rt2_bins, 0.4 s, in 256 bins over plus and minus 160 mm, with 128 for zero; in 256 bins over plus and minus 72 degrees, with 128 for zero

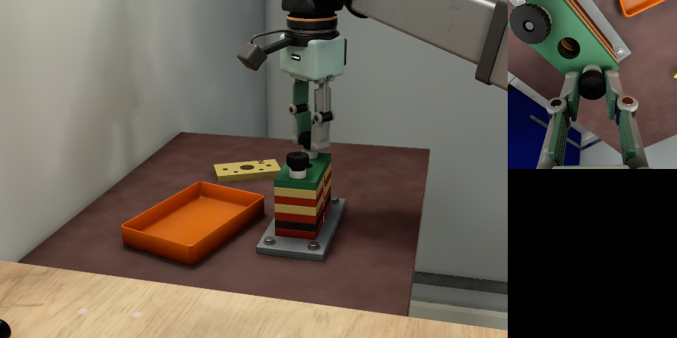R 675 -442 120, 0 0 -100, 80 -60 0, 25. Base. Camera 490 371 399, 29 -88 -36, -95 -30 -3

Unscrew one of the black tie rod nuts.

0 128 129 128 128 128 213 204 128 128 128
